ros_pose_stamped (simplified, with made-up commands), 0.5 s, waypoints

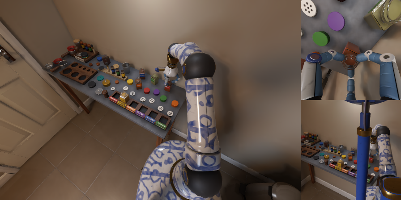R 624 97 893, 0 0 -100, 91 -41 0, 32, tips 0 -25 132, 20 11 131, -21 12 131. Base. Camera 13 159 1519, 58 7 -81, 11 -99 0
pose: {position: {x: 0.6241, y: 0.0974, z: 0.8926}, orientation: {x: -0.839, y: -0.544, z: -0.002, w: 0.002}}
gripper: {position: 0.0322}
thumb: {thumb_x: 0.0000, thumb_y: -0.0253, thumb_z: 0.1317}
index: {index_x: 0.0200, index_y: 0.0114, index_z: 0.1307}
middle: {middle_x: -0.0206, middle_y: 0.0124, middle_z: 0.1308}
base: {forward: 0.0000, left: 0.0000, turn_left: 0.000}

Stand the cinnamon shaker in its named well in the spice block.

pose: {position: {x: 0.6233, y: 0.0974, z: 0.9267}, orientation: {x: -0.839, y: -0.544, z: -0.002, w: 0.002}}
gripper: {position: 0.0172}
thumb: {thumb_x: 0.0000, thumb_y: -0.0123, thumb_z: 0.1243}
index: {index_x: 0.0033, index_y: 0.0018, index_z: 0.1189}
middle: {middle_x: -0.0038, middle_y: 0.0021, middle_z: 0.1192}
